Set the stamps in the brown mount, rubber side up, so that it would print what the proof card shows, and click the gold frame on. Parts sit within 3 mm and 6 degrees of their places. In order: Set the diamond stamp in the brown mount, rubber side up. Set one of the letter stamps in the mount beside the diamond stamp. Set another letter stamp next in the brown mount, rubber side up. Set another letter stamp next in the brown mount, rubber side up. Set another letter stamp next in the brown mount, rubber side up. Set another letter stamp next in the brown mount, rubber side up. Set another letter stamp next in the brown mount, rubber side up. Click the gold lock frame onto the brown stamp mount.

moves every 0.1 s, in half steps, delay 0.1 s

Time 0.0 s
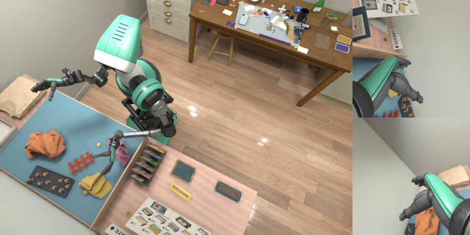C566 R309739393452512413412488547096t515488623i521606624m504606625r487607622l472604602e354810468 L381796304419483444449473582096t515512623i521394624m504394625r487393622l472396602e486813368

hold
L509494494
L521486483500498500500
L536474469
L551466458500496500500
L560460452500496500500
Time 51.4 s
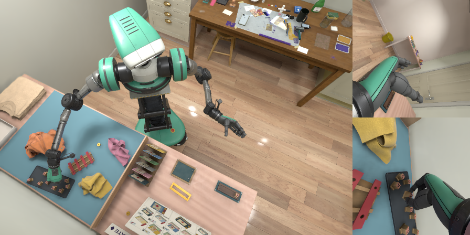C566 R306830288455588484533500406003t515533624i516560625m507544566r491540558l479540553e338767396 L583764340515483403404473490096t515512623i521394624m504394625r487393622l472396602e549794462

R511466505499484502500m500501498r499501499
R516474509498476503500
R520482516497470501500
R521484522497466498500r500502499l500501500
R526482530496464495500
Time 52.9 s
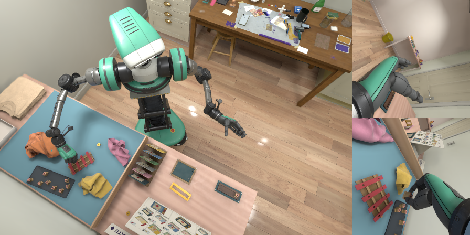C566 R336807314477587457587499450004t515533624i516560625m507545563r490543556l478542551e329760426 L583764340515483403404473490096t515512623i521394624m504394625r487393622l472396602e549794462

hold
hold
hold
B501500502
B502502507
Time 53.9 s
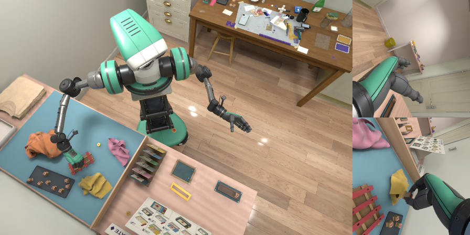C566 R351806304479588457590500457004t515533624i516560625m507545563r490543556l478542551e333760418 L594764349523483404405473482096t515512623i521394624m504394625r487393622l472396602e550794467

B515513555
B517515562
B518516567
B519518572
R502498501 B520519576
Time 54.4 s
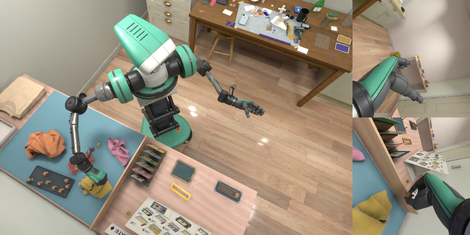C566 R393806278489588453597500478004t515533624i516560625m507545563r490543556l478542551e349760387 L620764375544483412412473462096t515512623i521394624m504394625r487393622l472396602e551794480

B521519580
B522519582
B522520584
B522521585
B522521585
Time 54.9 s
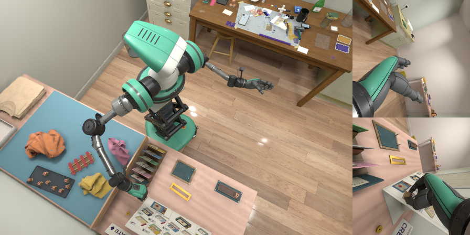C566 R456806259504588452600500508004t515533624i516560625m507545563r490543556l478542551e382760351 L645764420568483429427473437096t515512623i521394624m504394625r487393622l472396602e548794499

B522520583
B522520581
B521519578
B520518575
B519516571
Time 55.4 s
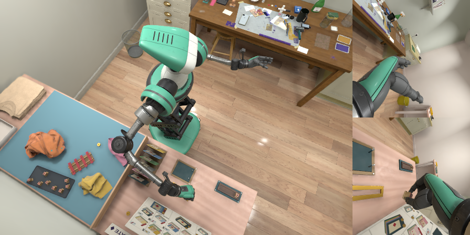C566 R523806260517588455593500537004t515533624i516560625m507545563r490543556l478542551e425760325 L655764470586483452449473418096t515512623i521394624m504394625r487393622l472396602e539794516

B518515566
B516514559
B514513552
B512511546
B510509539
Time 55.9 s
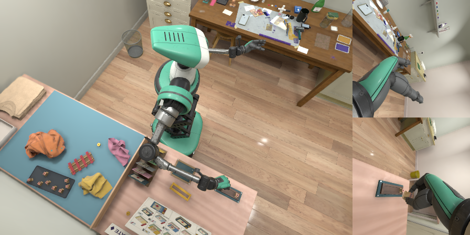C566 R571806274527588460582500557004t515533624i516560625m507545563r490543556l478542551e463760315 L653764507594483472468473409096t515512623i521394624m504394625r487393622l472396602e528794527

B508507530
B506505521
B504503513
hold
hold
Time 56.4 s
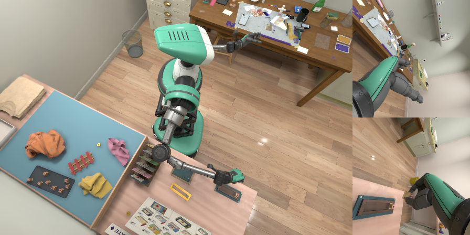C566 R588806282530588463577500564004t515533624i516560625m507545563r490543556l478542551e479760313 L650764522597483481476473407096t515512623i521394624m504394625r487393622l472396602e523794532

hold
hold
hold
hold
R502492497500498500500
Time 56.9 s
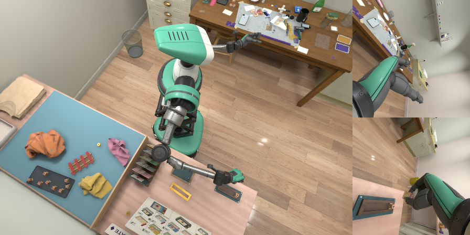C566 R588806282530588463577500564004t515533624i516560625m507545563r490543556l478542551e479760313 L649764522597483481476473407096t515512623i521394624m504394625r487393622l472396602e523794532

R503488492498494499500
R506512485498488499500
R509546477500484500500
R508568464500480500500t502518494
R504574456499476502500
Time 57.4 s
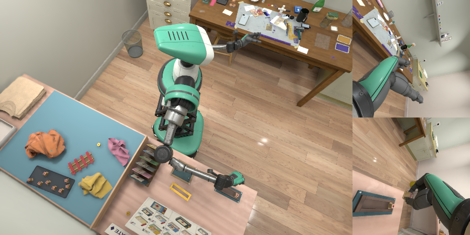C566 R590811278534588466571500571004t515533624i516560625m507545563r490543556l478542551e483760312 L649764522597483481476473407096t515512623i521394624m504394625r487393622l472396602e523794532

R496564463499472504500
R492550473498468503500
R492542473500470500500
R498542472501476498500
R503540478501486498500
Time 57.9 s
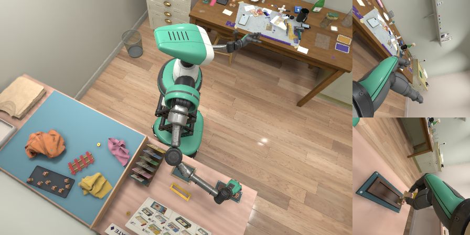C566 R589826269541588475550501586004t515533624i516560625m507545563r490543556l478542551e496762309 L649764522597483481476473407096t515512623i521394624m504394625r487393622l472396602e523794532

R504536488501494498500
R501522496500498500500
hold
hold
hold
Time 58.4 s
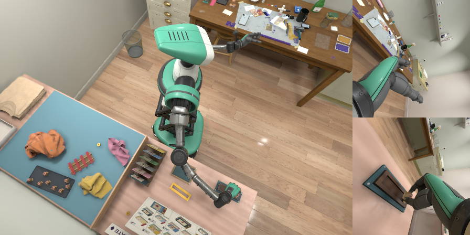C566 R589832267542588478546500589004t515533624i516560625m507545563r490543556l478542551e504767311 L649764522597483481476473407096t515512623i521394624m504394625r487393622l472396602e523794532

R505506496
R508514491
R506514495
R502508497
R500508500
